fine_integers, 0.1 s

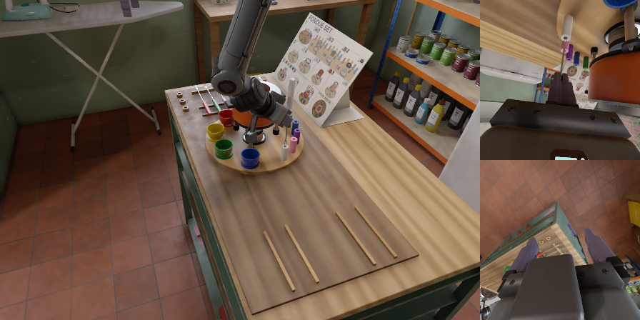R 554 -106 318, 0 0 -100, 0 -100 0, 94. L -3 393 176, -52 -51 -68, 70 -71 0, 2. Base. Camera 95 1215 735, 3 -76 -65, -100 -4 0
55427,-10589,31772,-31415,2,-1,9400,-330,39279,17638,24337,9970,-10630,247,0,0,0

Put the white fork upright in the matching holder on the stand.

55425,-10605,31770,-31415,10,1,9400,-344,39252,17443,24348,9965,-10621,33,6,7,-1
